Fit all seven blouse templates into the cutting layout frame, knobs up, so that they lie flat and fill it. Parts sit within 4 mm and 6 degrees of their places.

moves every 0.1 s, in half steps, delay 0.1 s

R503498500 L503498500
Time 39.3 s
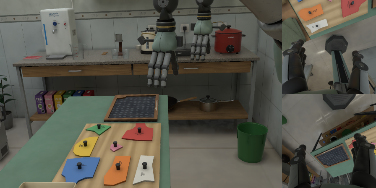C519 R567565566501600500451500413126t500425645i523574647m500574647r477574647e633473597 L519564476500600500548500588126t500576645i523426647m500426647r477426647e530472405

B501500503
B503501512
B506501523
B509502534
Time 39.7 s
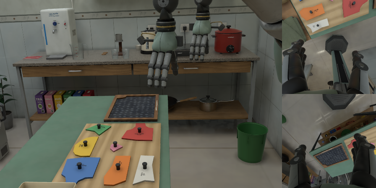C519 R565565564501600500453500412126t500425645i523574647m500574647r477574647e630473597 L519564474499600500546500589126t500576645i523426647m500426647r477426647e531472403

B512502544
B515503554
B517504561
B518504568
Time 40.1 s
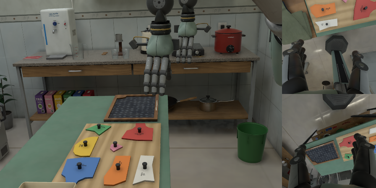C519 R543565552501600500469500405126t500425645i523574647m500574647r477574647e601473595 L513564455500600500530500595126t500576645i523426647m500426647r477426647e537472387

B519504573
R502498497 B520505575
B521505576
B521505577
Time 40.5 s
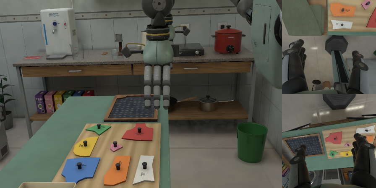C519 R521565532501600500489500401126t500425645i523574647m500574647r477574647e574473588 L511564431500600500511500599126t500576645i523426647m500426647r477426647e547472372

L501500498 B519504573
B518504570
B517504564
B515504556
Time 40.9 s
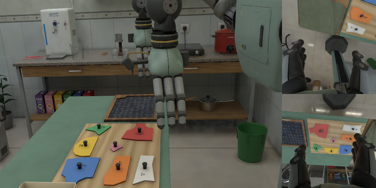C519 R500565503501600500513500401126t500425645i523574647m500574647r477574647e533473568 L515564403500600500486500599126t500576645i523426647m500426647r477426647e567472352

B513503547
B510502538
B507501527
B504500515
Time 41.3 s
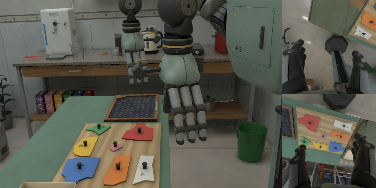C519 R493565488501600501524500403126t500425645i523574647m500574647r477574647e520473558 L519564390500600500475500597126t500576645i523426647m500426647r477426647e575472346

hold
hold
hold
hold
